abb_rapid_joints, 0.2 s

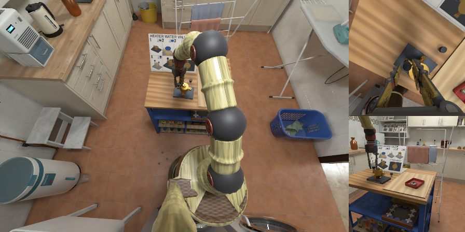R joints -13 41 16 80 0 43 164, 690 158 119, 0 0 -100, 49 -87 0, 34. Torso joints 308. Camera 40 194 956, 41 0 -91, 0 -100 0
MoveAbsJ [-13.4,41.5,15.6,79.8,-0.1,42.8,163.8], vmax, fine, tool0;
g_MoveTo 33.8;
Set_torso [308.3];

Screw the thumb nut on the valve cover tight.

MoveAbsJ [-13.4,41.2,15.9,79.8,-0.1,42.3,143.4], vmax, fine, tool0;
g_MoveTo 34.0;
